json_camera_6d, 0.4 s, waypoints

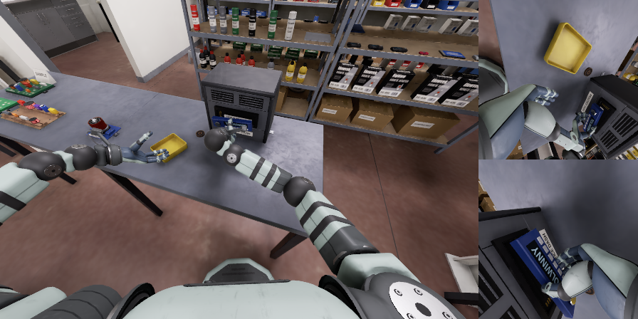R -29 -144 669, 11 -81 58, 12 59 80, 38, tips 11 14 104, 17 65 105, 3 65 106, -11 63 102. L -289 -58 567, 79 -55 26, -11 -55 -83, 81, tips 12 10 103, 18 -89 104, 3 -90 105, -11 -90 102. Base. Camera 571, 0 -61 -79
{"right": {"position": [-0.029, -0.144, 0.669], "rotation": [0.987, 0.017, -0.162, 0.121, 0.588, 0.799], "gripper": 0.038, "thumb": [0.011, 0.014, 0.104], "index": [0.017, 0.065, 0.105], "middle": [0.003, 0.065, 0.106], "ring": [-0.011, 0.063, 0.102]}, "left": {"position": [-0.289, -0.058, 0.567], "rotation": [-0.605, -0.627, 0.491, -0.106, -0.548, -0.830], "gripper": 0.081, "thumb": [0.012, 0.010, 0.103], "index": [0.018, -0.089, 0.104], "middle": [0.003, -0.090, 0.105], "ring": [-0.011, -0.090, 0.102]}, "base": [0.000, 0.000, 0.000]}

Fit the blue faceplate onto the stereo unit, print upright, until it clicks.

{"right": {"position": [-0.026, -0.150, 0.675], "rotation": [0.984, 0.123, -0.129, 0.024, 0.627, 0.778], "gripper": 0.024, "thumb": [0.014, 0.053, 0.090], "index": [0.017, 0.041, 0.098], "middle": [0.004, 0.051, 0.101], "ring": [-0.010, 0.058, 0.101]}, "left": {"position": [-0.289, -0.058, 0.567], "rotation": [-0.605, -0.627, 0.491, -0.107, -0.548, -0.830], "gripper": 0.081, "thumb": [0.012, 0.010, 0.103], "index": [0.018, -0.089, 0.105], "middle": [0.003, -0.089, 0.105], "ring": [-0.010, -0.090, 0.102]}, "base": [0.000, 0.000, 0.000]}
